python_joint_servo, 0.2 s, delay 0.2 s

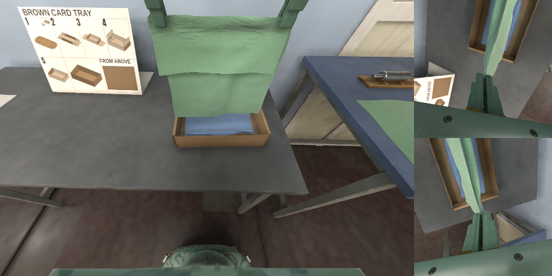R joints 149 33 -89 99 150 -121 17, 532 -131 330, 34 2 -94, 94 3 34, 3. L joints 143 22 -80 94 152 -132 34, 525 77 334, 34 1 -94, -94 -2 -34, 2. Torso joints 140. Base. Head 0 54. Camera 237 0 399, 58 0 -81, 0 -100 0
right.servo_j([2.594, 0.579, -1.550, 1.732, 2.614, -2.105, 0.297])
right.gripper.move(0.003)
left.servo_j([2.495, 0.392, -1.400, 1.648, 2.659, -2.301, 0.599])
left.gripper.move(0.002)
torso.move(0.140)
base.move(0.000, 0.000, 0.000)
head.move(-0.001, 0.949)

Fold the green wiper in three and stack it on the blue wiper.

right.servo_j([2.595, 0.599, -1.551, 1.752, 2.614, -2.106, 0.296])
right.gripper.move(0.000)
left.servo_j([2.499, 0.373, -1.403, 1.635, 2.658, -2.298, 0.603])
left.gripper.move(0.000)
